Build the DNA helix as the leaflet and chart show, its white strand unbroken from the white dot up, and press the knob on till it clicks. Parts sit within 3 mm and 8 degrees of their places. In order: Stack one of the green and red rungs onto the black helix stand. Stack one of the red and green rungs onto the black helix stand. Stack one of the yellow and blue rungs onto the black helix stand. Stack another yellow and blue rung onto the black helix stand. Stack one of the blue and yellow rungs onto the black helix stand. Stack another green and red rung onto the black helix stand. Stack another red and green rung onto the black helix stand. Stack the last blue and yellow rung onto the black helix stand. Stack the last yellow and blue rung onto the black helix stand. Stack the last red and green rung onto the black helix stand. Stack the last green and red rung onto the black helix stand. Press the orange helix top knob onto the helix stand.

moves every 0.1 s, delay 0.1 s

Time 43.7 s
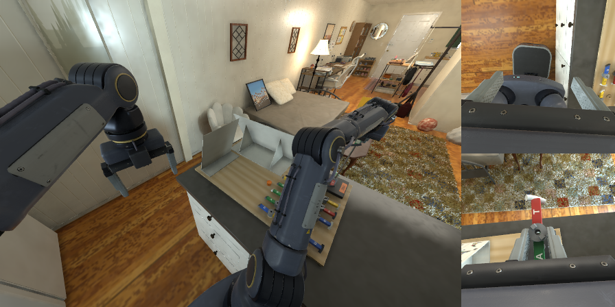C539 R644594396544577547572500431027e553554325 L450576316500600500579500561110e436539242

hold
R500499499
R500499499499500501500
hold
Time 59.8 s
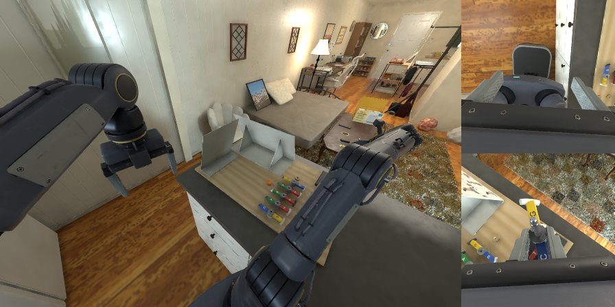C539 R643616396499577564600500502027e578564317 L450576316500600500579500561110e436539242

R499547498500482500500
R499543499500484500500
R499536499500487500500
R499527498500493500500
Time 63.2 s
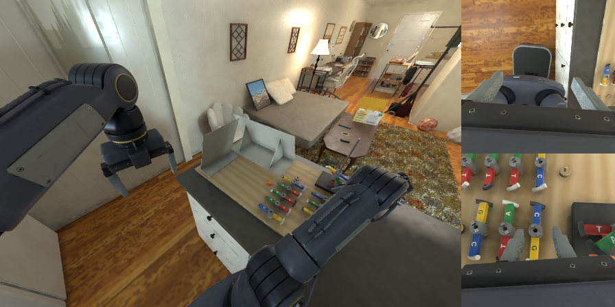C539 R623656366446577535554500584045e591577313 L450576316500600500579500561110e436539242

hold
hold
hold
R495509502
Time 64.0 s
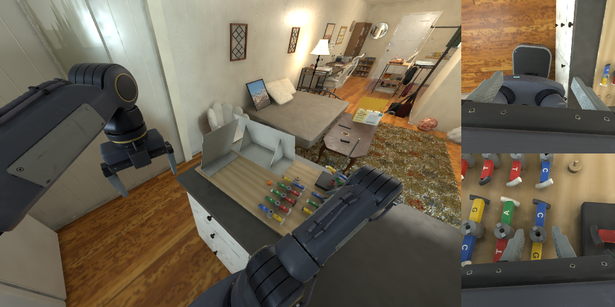C539 R619664368445577533552501585045e592579315 L450576316500600500579500561110e436539242

R499506499501501499460
R500502498501500499460
R500500498500500500460
hold
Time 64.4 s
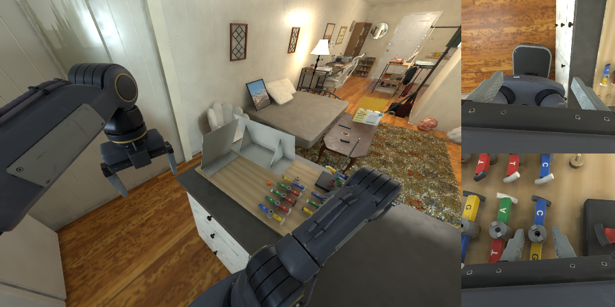C539 R619667368445577534552500585045e592580315 L450576316500600500579500561110e436539242

R499499499
R499499499500500500470
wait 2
R500498499
R499493499
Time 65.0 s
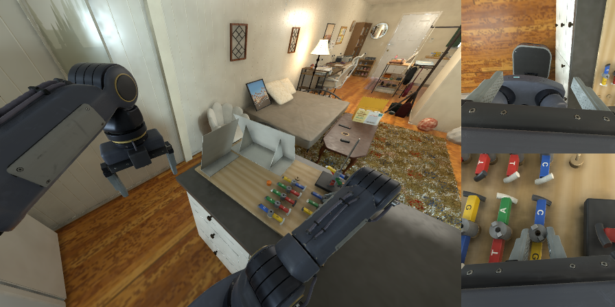C539 R619667368445577533553500585027e592581315 L450576316500600500579500561110e436539242

R499487499
R500477499500502500500
R501468499500507500500
R502461497500516500500
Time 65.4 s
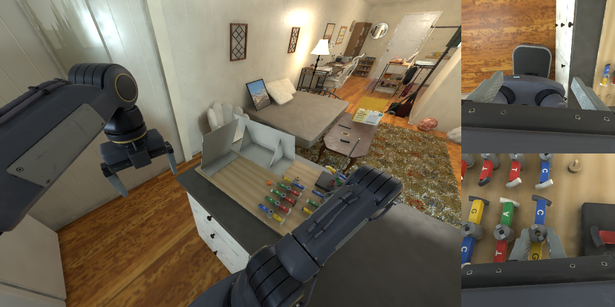C539 R619662368446577534553501585027e591578314 L450576316500600500579500561110e436539242

R503458496500524500500
R506454496501528500500
R508450496501529500500
R510445497500529500500
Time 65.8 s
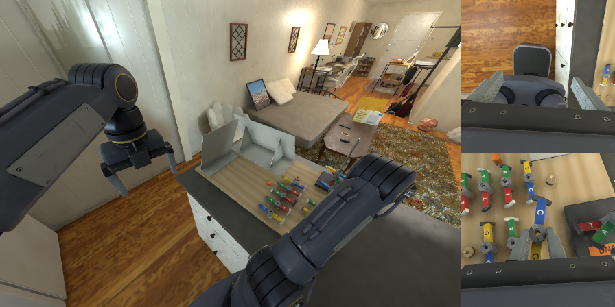C539 R621644367459577549577500564027e582562308 L450576316500600500579500561110e436539242

R510444498500528500500
R512440500500529500500
R514440502500529500500
R515439506500529500500
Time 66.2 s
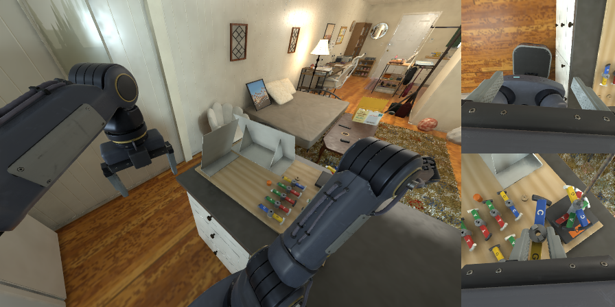C539 R626620367484577562597500525027e567548302 L450576316500600500579500561110e436539242

R516442509500529500500
R517445514501530500500
R516453518501529500500
R516460523500529500500
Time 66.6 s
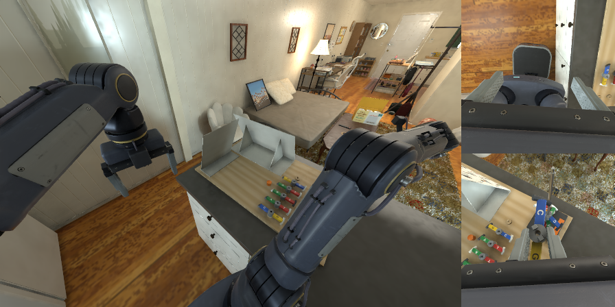C539 R633595371512577563598500481027e557542298 L450576316500600500579500561110e436539242

R517468528500529500500
R516480531501530500500
R514490531501530500500
R511500529501529499500
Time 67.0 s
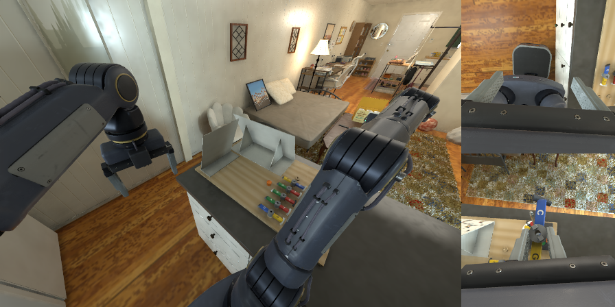C539 R640582383537577552581500442027e558544302 L450576316500600500579500561110e436539242

R509508526501528499500
R505512518501523500500
R503513509500518500500
R501511502500511500500
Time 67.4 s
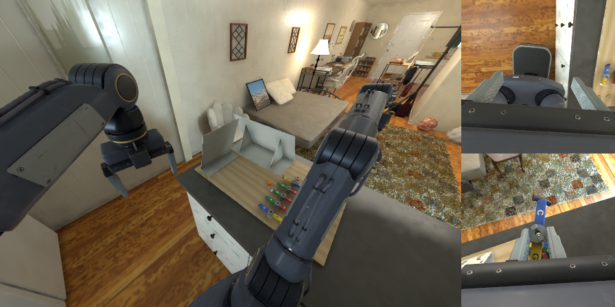C539 R643585395554577534552500415027e561551315 L450576316500600500579500561110e436539242

R500509499
hold
hold
hold
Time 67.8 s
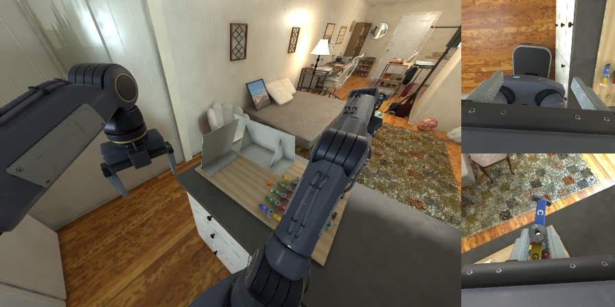C539 R644589396558577528544500410027e561553318 L450576316500600500579500561110e436539242

R500500498
R500500497500501500500
R500501496
R499503497500501499500
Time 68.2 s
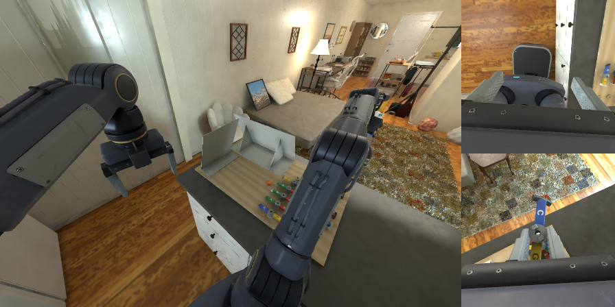C539 R644589396558577528543500410027e561553318 L450576316500600500579500561110e436539242

R499504498
R499504498
R500504498
R500504498
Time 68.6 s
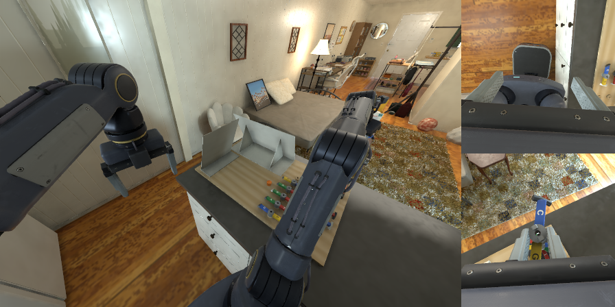C539 R644592395558576527542500409027e560552318 L450576316500600500579500561110e436539242

R500505498
R499505499
R499504499
R500504498
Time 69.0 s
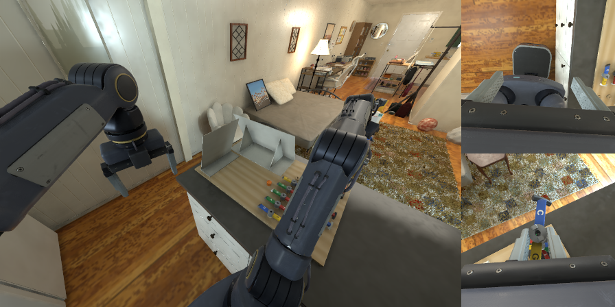C539 R644594395559576527542500409027e560552318 L450576316500600500579500561110e436539242

R500505498
hold
hold
hold
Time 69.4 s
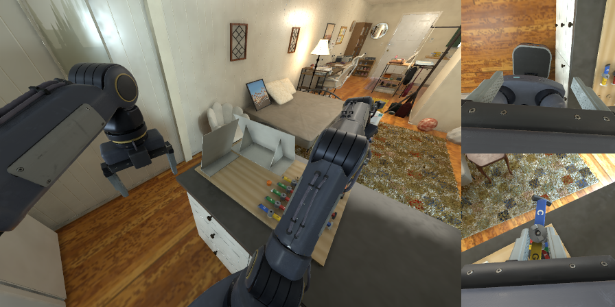C539 R644596395558576527543500410027e560552318 L450576316500600500579500561110e436539242

hold
R500507498500504500500
R500517498500509500500
R500526499500514500500
R499531499500516500500
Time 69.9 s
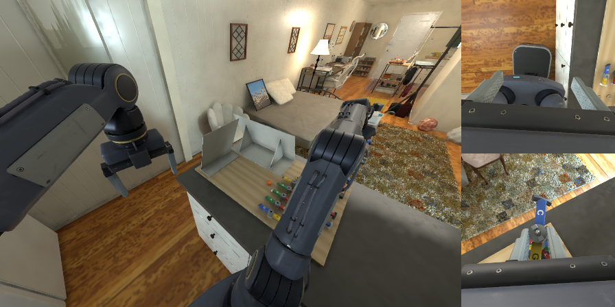C539 R644599395560576523537500407027e560553320 L450576316500600500579500561110e436539242

R500533498500517500500
R500533498500517500500
R500533498500517500500
R500533498501517500500
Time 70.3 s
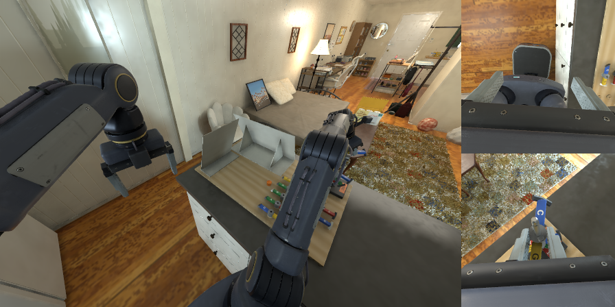C539 R644614395564577508512500401027e559560329 L450576316500600500579500561110e436539242

R499533498501517500500
R499533498500517500500
R500531498500515499500
R500527498500511500500
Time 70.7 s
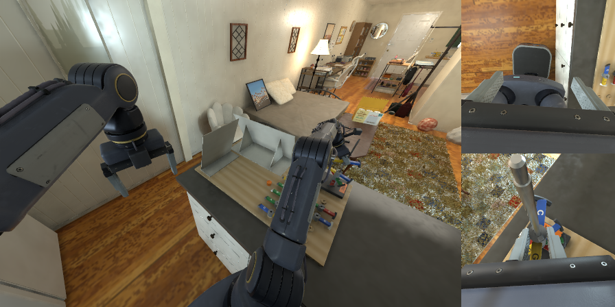C539 R644629395564577491486500401027e559571338 L450576316500600500579500561110e436539242

R500522498500506500500
R500517498
R499512498
R499508498
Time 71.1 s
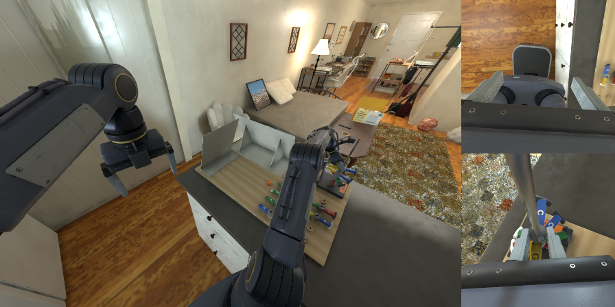C539 R644639395563576484476500403027e560578343 L450576316500600500579500561110e436539241

R499505499
R500504499
hold
hold
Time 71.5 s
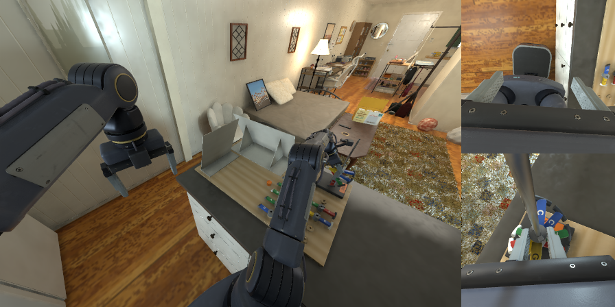C539 R644642395563576484476500403027e560579343 L450576316500600500579500561110e436539241

hold
R500500498500501500518
hold
hold
hold
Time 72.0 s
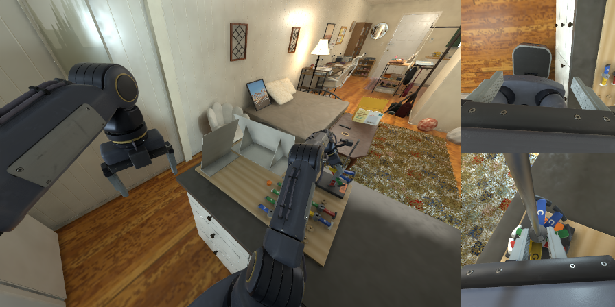C539 R644642395563576484475500403033e560579344 L450576316500600500579500561110e436539242

hold
R499498499
R495495500
R487490502
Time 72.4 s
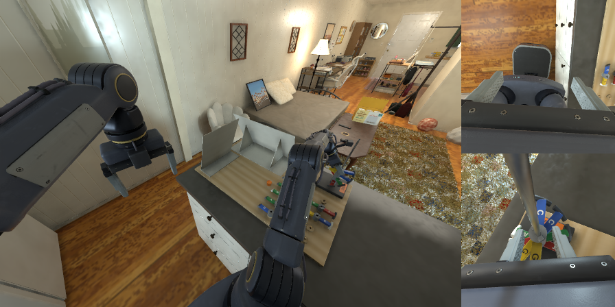C539 R644642395563576484475500403045e560579344 L450576316500600500579500561110e436539241

R479485503501496502500
R474484504501490506500
R472487503501484510500
R473493502501479513500e505472475
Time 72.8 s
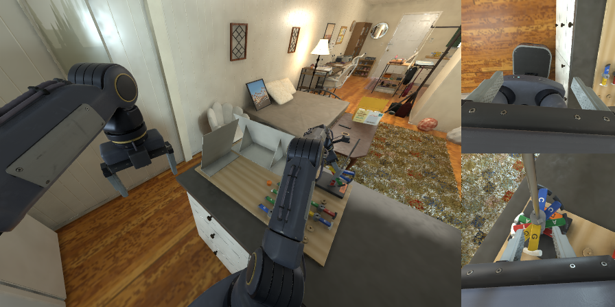C539 R634637397559580491485499401045e557572341 L450576316500600500579500561110e436539241

R477497501500477515500
R480498500499476515500
R480500499498475515500
R481501498497475514500
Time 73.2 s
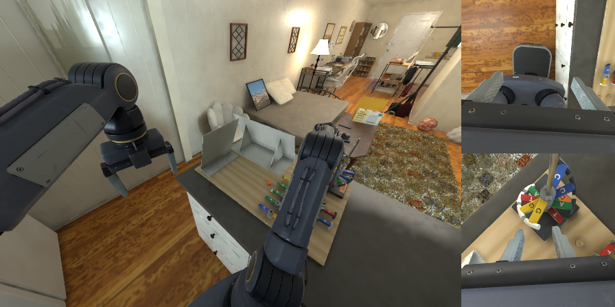C539 R625636398541591508520499402045e559562330 L450576316500600500579500561110e436539242

R483502498496475512500
R483502497495474511500
R483503497494473509500
R484503496495472507500
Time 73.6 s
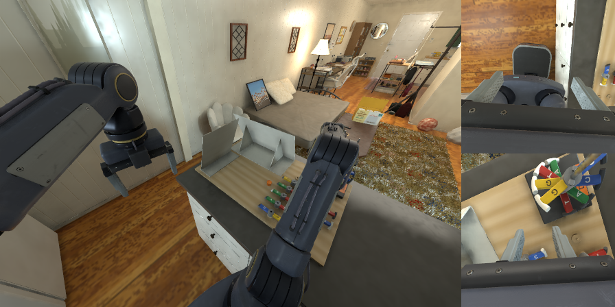C539 R617637397520597513556499417045e564560326 L450576316500600500579500561110e436539242

R485505496496473505500
R484505496496472504500
R484506496498471502500
R485506496500471500500
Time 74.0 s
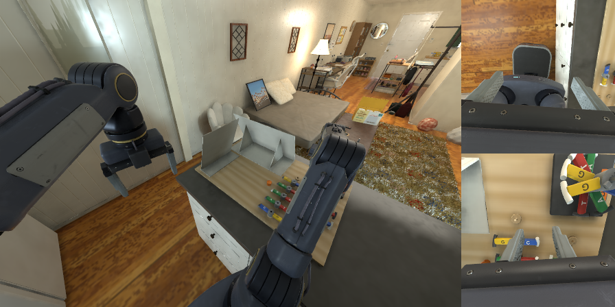C539 R610639396508599513585500447045e566560324 L450576316500600500579500561110e436539242

R486507495502472499500
R486507495504472499500
R486508495507472499500
R487508496509472499500
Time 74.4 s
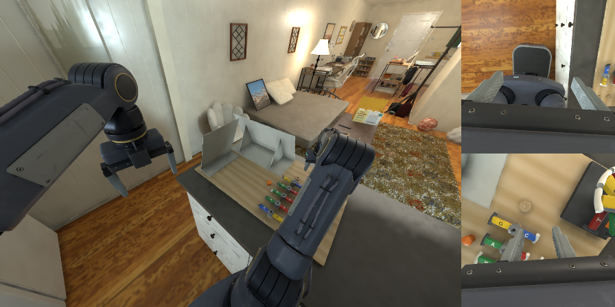C539 R604643395503598519599500487045e567558320 L450576316500600500579500561110e436539242

R488510496510473501500
R488510497511473502500
R488510496512474503500
R488511496514474504500e521507486
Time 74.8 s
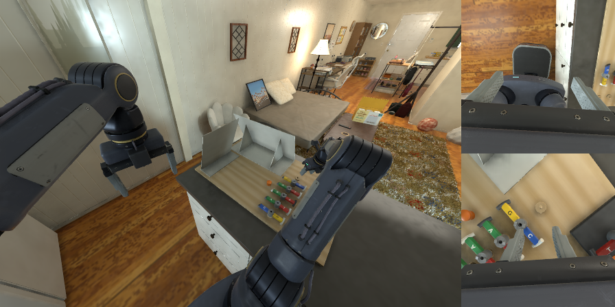C539 R599648394491594533596500527045e570556314 L450576316500600500579500561110e436539242

R489512497514476506500
R489513497513475508500
R489512497512477508500
R490511497510481507500
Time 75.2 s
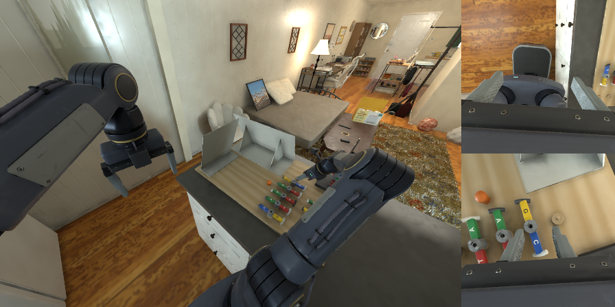C539 R594653393468584543580500560045e580561310 L450576316500600500579500561110e436539242

R492508497507486506500
R494506498505490505500
R497503498503494503500
R498501498
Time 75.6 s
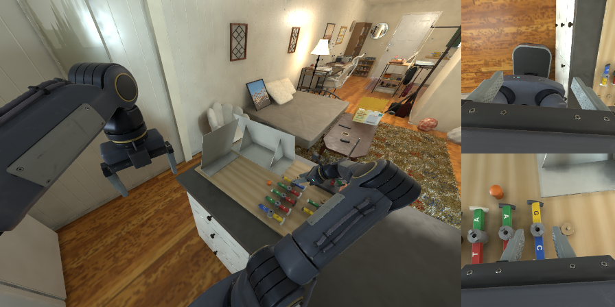C539 R591657393453577543567500574045e588569309 L450576316500600500579500561110e436539242

R499499499
hold
hold
R496508502
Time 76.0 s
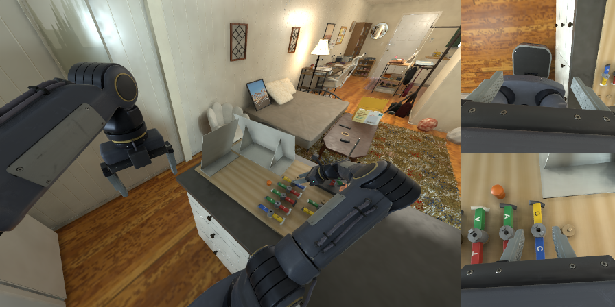C539 R591657393452576543567500575045e589570309 L450576316500600500579500561110e436539242

R493517506
R493520505
R496517503
R498511500
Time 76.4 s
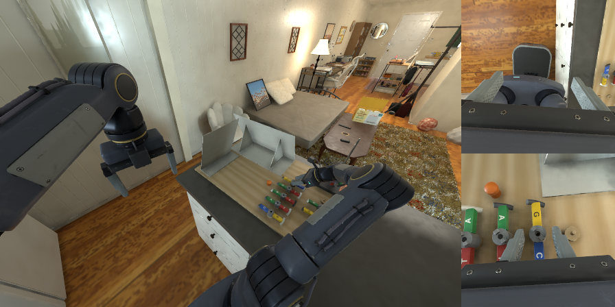C539 R589664395452576543567500575045e590573311 L450576316500600500579500561110e436539242

R499506499500500499460
R500502498500500500460
R500500498500500500460
hold
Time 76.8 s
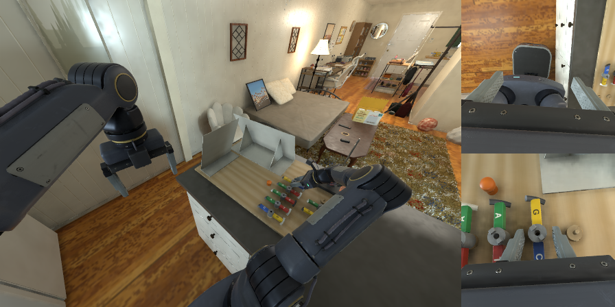C539 R588667395452577543567500575045e591575312 L450576316500600500579500561110e436539242

hold
hold
hold
R499499499500500500460
R499499499500500500472
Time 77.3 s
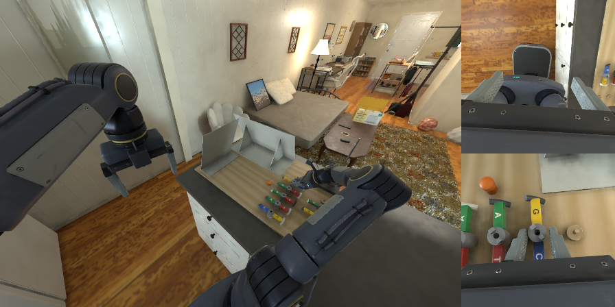C539 R588667395452577543567500575028e591575312 L450576316500600500579500561110e436539242

hold
R500498499
R500493499
R500486499
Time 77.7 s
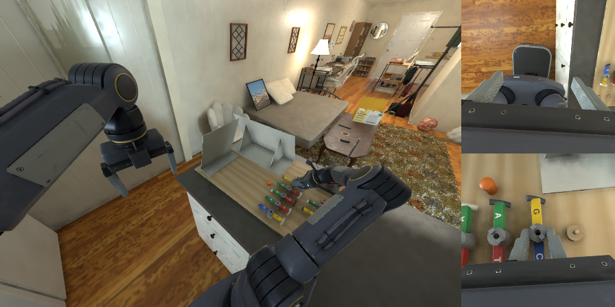C539 R588667395452577543567500575027e591575312 L450576316500600500579500561110e436539242

R500475498500502500500
R501465498500506500500
R505451498501515500500
R509443497501523500500
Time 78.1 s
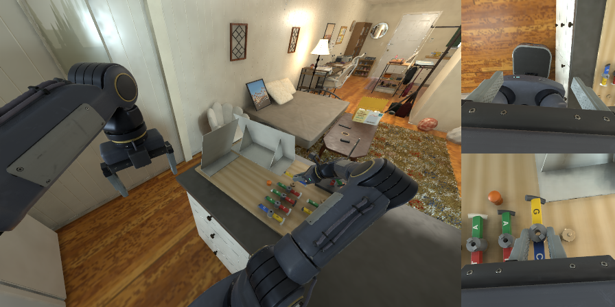C539 R589655395455577546572500570027e587568310 L450576316500600500579500561110e436539242

R513439496500527500500
R516440496500527500500
R520439497500528500500
R522441497500528500500
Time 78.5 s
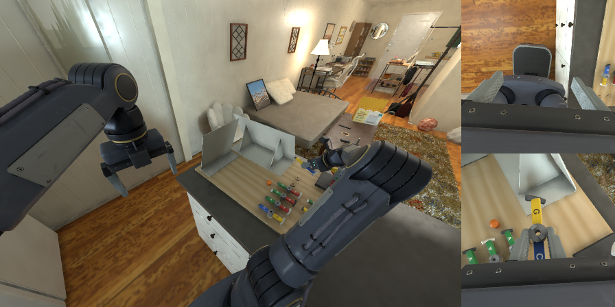C539 R595629394477577560593500536027e572551301 L450576316500600500579500561110e436539242

R524443498500528500500
R528443498501528500500
R533444498501529500500
R537448498500529500500
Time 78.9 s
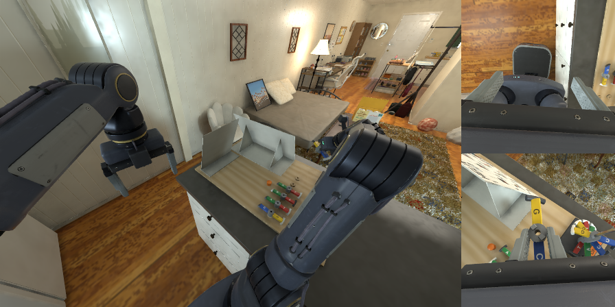C539 R607605394503577564600500495027e557542297 L450576316500600500579500561110e436539242

R542452499500528500500
R548458500501528500500
R553471501501527500500
R557483502501527500500
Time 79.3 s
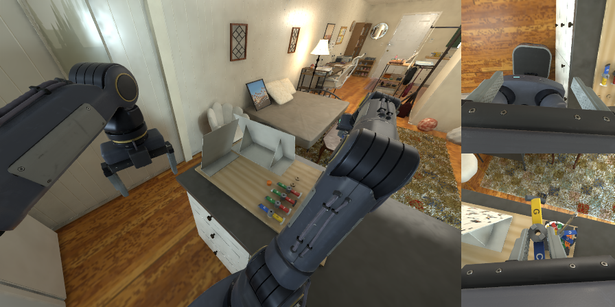C539 R626586394529577557589500455027e558543299 L450576316500600500579500561110e436539242

R547500502500522500500e526521521
R532512502500517500500e518517515
R516514500501510499500
R504511499
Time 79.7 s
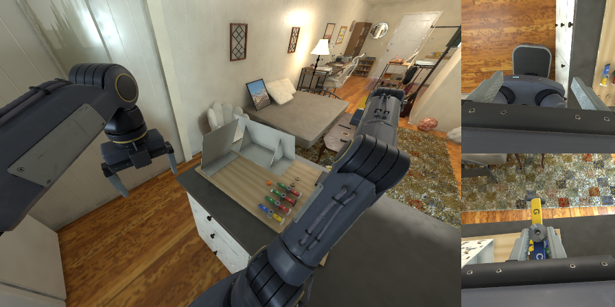C539 R643587396544577546572500431027e568551307 L450576316500600500579500561110e436539242

R499505497
hold
hold
hold
R500500499
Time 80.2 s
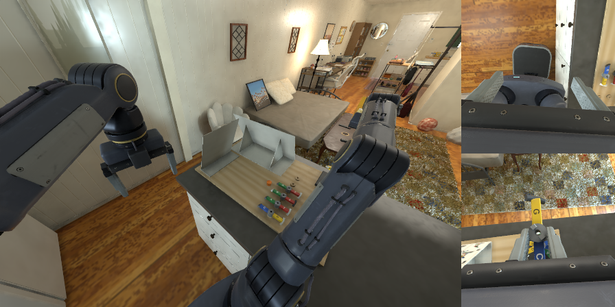C539 R644590396545577546571500430027e568551307 L450576316500600500579500561110e436539242

R499501499
R499502498499500501500
R499503498
R500504498500500500500
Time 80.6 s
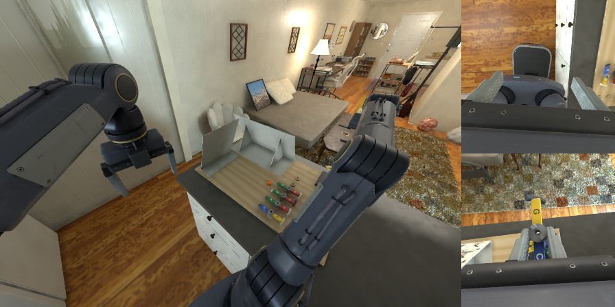C539 R644590396544577545571500430027e569551307 L450576316500600500579500561110e436539242

R500505498
R500504498
R500504498
R499505498
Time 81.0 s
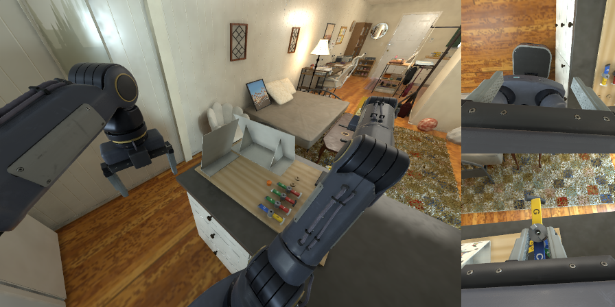C539 R644593396545577545571500430027e569551307 L450576316500600500579500561110e436539242

R499505498
R500504499
R499505499
R499504499
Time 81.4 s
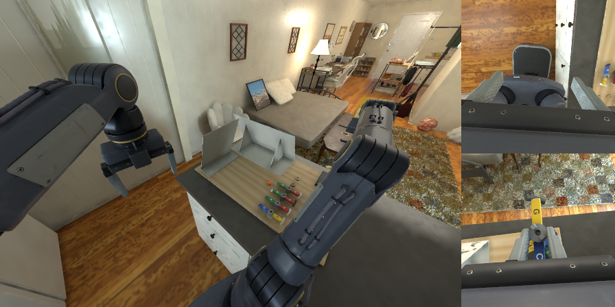C539 R644595396545577545571500430027e568551307 L450576316500600500579500561110e436539242

R499501499
hold
hold
R499508499500505500500
R500518499500510500500
